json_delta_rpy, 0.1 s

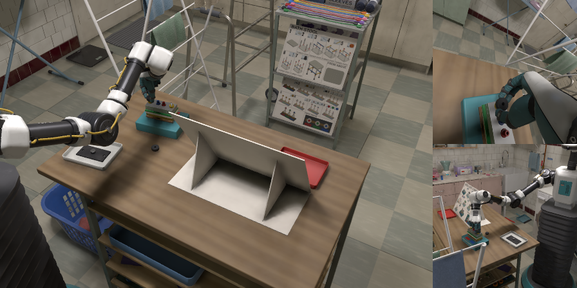R 618 -380 127, -1 0 -100, 78 62 -1, 19, tips 16 29 124, 24 63 125, 6 63 124, -10 42 56, -22 41 51. Base. Camera -614 -804 993, 75 11 -65, 14 -99 -1

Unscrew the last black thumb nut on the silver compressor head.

{"arm": {"position": {"x": -0.6, "y": 0.9, "z": 0.1}, "rotation": {"roll": -0.3, "pitch": -0.1, "yaw": -0.4}, "grip": 0.22, "thumb": {"thumb_x": 1.3, "thumb_y": -2.4, "thumb_z": 0.1}, "index": {"index_x": 0.0, "index_y": 3.1, "index_z": 0.1}, "middle": {"middle_x": 0.0, "middle_y": 2.0, "middle_z": -1.0}}}
